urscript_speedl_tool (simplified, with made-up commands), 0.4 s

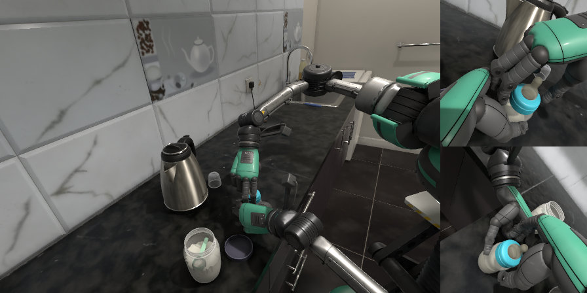R 47 441 505, -1 100 -1, -27 -1 -96, 62, tips 15 9 124, 24 85 126, 6 86 125, -10 40 66, -21 40 58. L 46 476 499, 10 53 84, 99 -1 -11, 44, tips 15 -15 124, 24 -75 125, 6 -74 125, -10 -43 56, -22 -42 51. Camera 1390, -5 47 88, 99 11 0

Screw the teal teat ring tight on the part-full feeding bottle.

right: speedl(in_tool([0.002, 0.000, 0.002, 0.00, 0.01, -1.71]), a=5)
right: rq_move(87)
right: set_thumb([0.000, 0.000, 0.000])
right: set_index([0.000, 0.000, 0.000])
right: set_middle([0.001, -0.002, -0.001])
right: set_ring([0.000, 0.000, 0.000])
right: set_little([-0.001, -0.001, 0.003])
left: speedl(in_tool([0.000, 0.000, 0.000, 0.00, 0.00, 0.00]), a=5)
left: rq_move(176)
left: set_thumb([0.000, 0.000, 0.000])
left: set_index([0.000, 0.000, 0.000])
left: set_middle([0.000, 0.000, 0.000])
left: set_ring([0.000, 0.000, 0.000])
left: set_little([0.000, 0.000, 0.000])
